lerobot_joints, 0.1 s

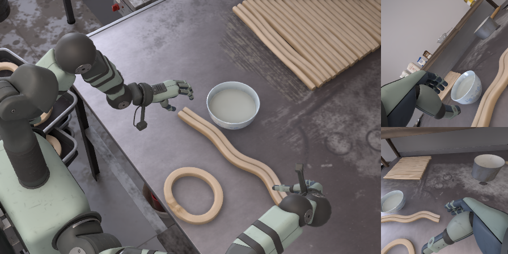R joints 135 54 45 78 44 -40 -13, 567 -299 259, -13 76 -64, 88 -20 -42, 81, tips 13 -10 103, 18 89 104, 3 90 105, -11 90 102. L joints 146 -16 -2 131 -16 54 -1, 528 119 170, 50 -10 -86, -84 18 -51, 48, tips 12 -9 105, 18 -70 105, 3 -69 105, -10 -70 102. Torso joints 693. Camera -51 -742 1559, 33 46 -82, 82 -57 0
{"right_j1.pos": 134.7, "right_j2.pos": 54.0, "right_j3.pos": 45.1, "right_j4.pos": 78.5, "right_j5.pos": 44.4, "right_j6.pos": -40.4, "right_j7.pos": -12.8, "right_grip.pos": 100, "right_thumb_x.pos": 12.5, "right_thumb_y.pos": -10.4, "right_thumb_z.pos": 103.3, "right_index_x.pos": 17.8, "right_index_y.pos": 89.0, "right_index_z.pos": 104.3, "right_middle_x.pos": 3.3, "right_middle_y.pos": 89.6, "right_middle_z.pos": 105.3, "right_ring_x.pos": -10.5, "right_ring_y.pos": 89.9, "right_ring_z.pos": 102.2, "left_j1.pos": 146.1, "left_j2.pos": -15.8, "left_j3.pos": -1.9, "left_j4.pos": 131.1, "left_j5.pos": -15.9, "left_j6.pos": 53.8, "left_j7.pos": -1.4, "left_grip.pos": 59, "left_thumb_x.pos": 12.3, "left_thumb_y.pos": -9.3, "left_thumb_z.pos": 104.7, "left_index_x.pos": 17.6, "left_index_y.pos": -69.5, "left_index_z.pos": 105.1, "left_middle_x.pos": 3.5, "left_middle_y.pos": -69.2, "left_middle_z.pos": 105.1, "left_ring_x.pos": -10.4, "left_ring_y.pos": -69.8, "left_ring_z.pos": 102.2, "t1.pos": 693.2}

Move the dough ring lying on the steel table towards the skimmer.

{"right_j1.pos": 132.1, "right_j2.pos": 56.0, "right_j3.pos": 45.7, "right_j4.pos": 73.1, "right_j5.pos": 43.7, "right_j6.pos": -46.6, "right_j7.pos": -11.2, "right_grip.pos": 100, "right_thumb_x.pos": 12.5, "right_thumb_y.pos": -10.3, "right_thumb_z.pos": 103.3, "right_index_x.pos": 17.8, "right_index_y.pos": 89.0, "right_index_z.pos": 104.3, "right_middle_x.pos": 3.3, "right_middle_y.pos": 89.6, "right_middle_z.pos": 105.3, "right_ring_x.pos": -10.6, "right_ring_y.pos": 89.9, "right_ring_z.pos": 102.2, "left_j1.pos": 149.6, "left_j2.pos": -15.0, "left_j3.pos": 13.9, "left_j4.pos": 132.3, "left_j5.pos": 3.8, "left_j6.pos": 46.1, "left_j7.pos": 9.9, "left_grip.pos": 60, "left_thumb_x.pos": 12.2, "left_thumb_y.pos": -8.8, "left_thumb_z.pos": 104.7, "left_index_x.pos": 17.6, "left_index_y.pos": -69.6, "left_index_z.pos": 105.1, "left_middle_x.pos": 3.4, "left_middle_y.pos": -69.2, "left_middle_z.pos": 105.3, "left_ring_x.pos": -10.4, "left_ring_y.pos": -69.6, "left_ring_z.pos": 102.2, "t1.pos": 694.0}
